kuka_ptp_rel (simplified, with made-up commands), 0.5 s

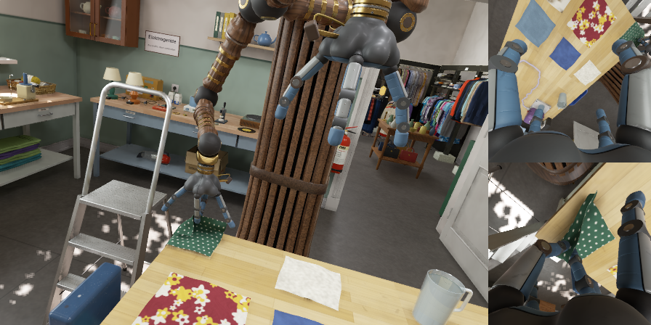R joints -58 -34 30 113 14 -78 22, 363 -241 926, 9 2 -100, 99 14 9, 0, tips 0 -13 180, 129 0 171, 0 4 181, -131 0 169. L joints -57 87 85 102 -88 -96 45, 682 147 1428, 0 0 -100, 0 -100 0, 195, tips 0 110 179, 110 0 179, 0 -110 179, -110 0 179. Torso joints 715. Camera 1272 141 1524, -91 -25 -34, -32 93 17

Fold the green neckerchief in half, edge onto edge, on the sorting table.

R: PTP_REL {A1 -8.96, A2 18.56, A3 20.76, A4 -14.64, A5 -2.13, A6 -22.21, A7 -13.35}
R: SET_thumb({thumb_x 0.0, thumb_y 3.5, thumb_z -2.8})
R: SET_index({index_x -2.6, index_y 0.0, index_z 2.4})
R: SET_middle({middle_x 0.0, middle_y -6.2, middle_z -4.9})
R: SET_ring({ring_x 7.5, ring_y 0.0, ring_z 3.9})
L: PTP_REL {A1 -0.17, A2 0.01, A3 -0.04, A4 0.19, A5 -0.02, A6 0.00, A7 -0.02}
